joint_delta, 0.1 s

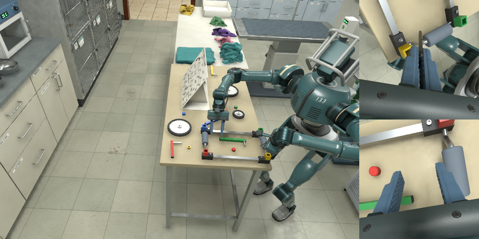R joints 82 40 -76 82 -87 71 -21, 584 -146 930, 23 42 -88, 88 -48 0, 45. L joints 109 38 -106 90 -42 75 -15, 445 83 991, -28 -49 -83, -79 -38 49, 4. Torso joints 328. Base. Camera 1251 627 1882, -37 -66 -66, -89 46 4

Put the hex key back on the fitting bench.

R503515511625486474605493 L494517491487549489587496 B500500500
